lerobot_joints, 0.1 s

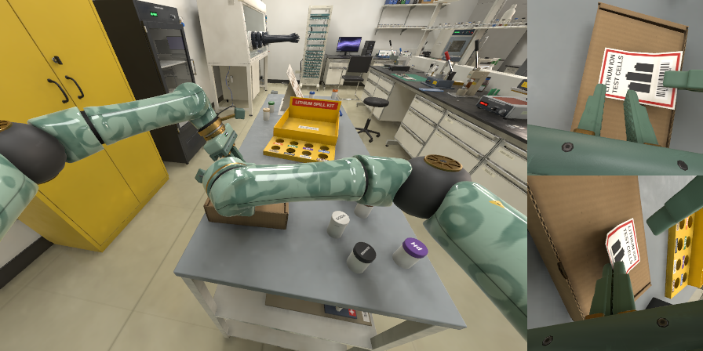R joints 99 -1 -92 99 83 -117 47, 529 81 970, 70 1 -71, 71 1 70, 0. L joints 108 33 -95 73 145 -85 -30, 603 120 993, -1 -51 -86, -100 1 0, 22. Torso joints 260. Base. Head 6 39. Camera 185 9 1306, 77 8 -63, 11 -99 0
{"right_j1.pos": 99.4, "right_j2.pos": -0.5, "right_j3.pos": -92.0, "right_j4.pos": 98.9, "right_j5.pos": 82.7, "right_j6.pos": -116.5, "right_j7.pos": 46.6, "right_grip.pos": 0, "left_j1.pos": 107.6, "left_j2.pos": 33.1, "left_j3.pos": -94.8, "left_j4.pos": 73.3, "left_j5.pos": 144.8, "left_j6.pos": -85.1, "left_j7.pos": -29.9, "left_grip.pos": 20, "t1.pos": 260.0, "forward.pos": 0.0, "left.pos": 0.0, "turn_left.pos": 0.0, "pan.pos": 6.0, "tilt.pos": 39.0}

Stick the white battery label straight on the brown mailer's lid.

{"right_j1.pos": 98.6, "right_j2.pos": -0.5, "right_j3.pos": -92.8, "right_j4.pos": 99.2, "right_j5.pos": 81.8, "right_j6.pos": -116.2, "right_j7.pos": 46.9, "right_grip.pos": 0, "left_j1.pos": 104.5, "left_j2.pos": 29.1, "left_j3.pos": -95.3, "left_j4.pos": 72.3, "left_j5.pos": 140.4, "left_j6.pos": -79.6, "left_j7.pos": -30.3, "left_grip.pos": 20, "t1.pos": 259.6, "forward.pos": 0.0, "left.pos": -0.1, "turn_left.pos": 0.0, "pan.pos": 5.9, "tilt.pos": 39.0}
